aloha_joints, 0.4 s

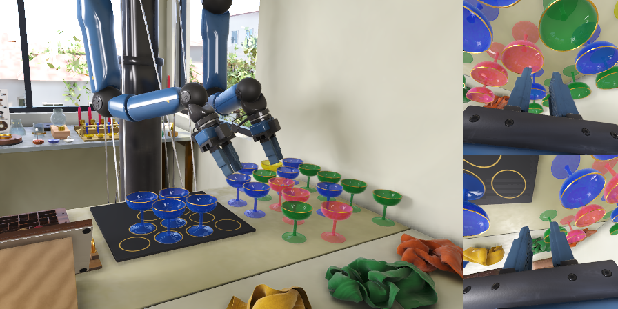R joints -27 2 103 0 -69 14, 521 5 802, 52 26 -81, -26 96 14, 28. L joints -14 -3 111 -21 -92 39, 475 200 798, 33 28 -90, -50 86 9, 28. Torso joints 638. Base. Camera 1281 -541 1070, -79 56 -24, 57 82 4
[-0.240, -0.055, 1.935, -0.361, -1.602, 0.680, 0.30, -0.466, 0.026, 1.795, -0.001, -1.200, 0.243, 0.30, 0.638, 0.000, 0.000, 0.000]

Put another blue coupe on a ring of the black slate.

[-0.119, -0.039, 1.905, -0.421, -1.708, 0.734, 0.30, -0.534, 0.086, 1.694, 0.030, -1.150, 0.258, 0.30, 0.638, 0.000, 0.000, 0.000]
